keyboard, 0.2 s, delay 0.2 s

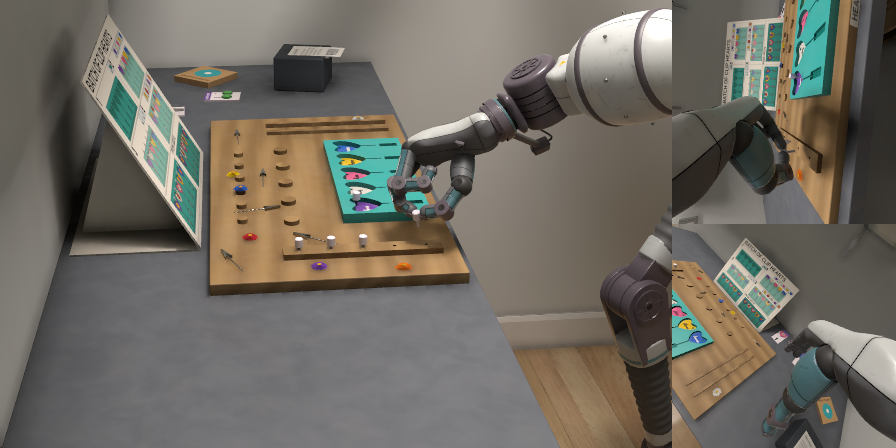R -13 412 2168, 0 100 0, -88 0 -47, 119, tips 21 -14 152, 30 130 154, 6 130 155. L 108 625 1476, -39 71 -59, 87 7 -49, 0, tips 24 -43 134, 27 -68 136, 9 -56 79. Camera 696, 0 40 92, 100 0 0

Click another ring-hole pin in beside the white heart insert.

L> f5 thumb 0 1 1 index -1 -2 0 middle 0 1 1
